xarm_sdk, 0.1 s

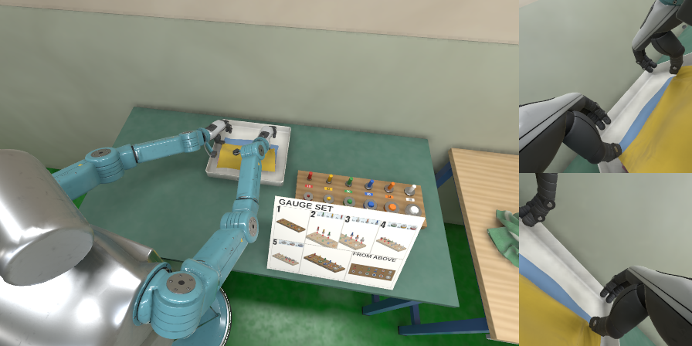R 741 -204 903, 37 -13 -92, 93 4 37, 38, tips 15 20 124, 21 74 125, 4 74 125. L 706 -16 903, 36 -12 -93, -92 15 -37, 38, tips 15 -21 125, 21 -73 125, 4 -74 125. Base. Camera 55 -422 1834, 48 19 -86, 34 -94 -2
right.set_servo_cartesian([741.0, -204.3, 903.1, 158.0, 7.9, 89.2])
right.set_gripper_position(338)
right.move_thumb(15.0, 20.4, 123.8)
right.move_index(21.3, 73.6, 125.1)
right.move_middle(3.9, 73.5, 125.2)
left.set_servo_cartesian([706.4, -16.3, 903.0, -158.0, -3.0, -100.4])
left.set_gripper_position(334)
left.move_thumb(15.0, -20.7, 124.6)
left.move_index(21.4, -73.3, 125.2)
left.move_middle(4.2, -73.5, 125.4)
base.move(0.0, 0.0, 0.0)

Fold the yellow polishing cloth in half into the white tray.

right.set_servo_cartesian([737.3, -201.8, 918.7, 158.0, 7.9, 89.1])
right.set_gripper_position(347)
right.move_thumb(15.2, 19.5, 123.8)
right.move_index(21.2, 74.2, 125.1)
right.move_middle(3.9, 74.0, 125.1)
left.set_servo_cartesian([702.6, -13.4, 918.6, -158.0, -3.0, -100.4])
left.set_gripper_position(352)
left.move_thumb(15.1, -19.5, 124.6)
left.move_index(21.3, -74.0, 125.2)
left.move_middle(4.2, -74.3, 125.3)
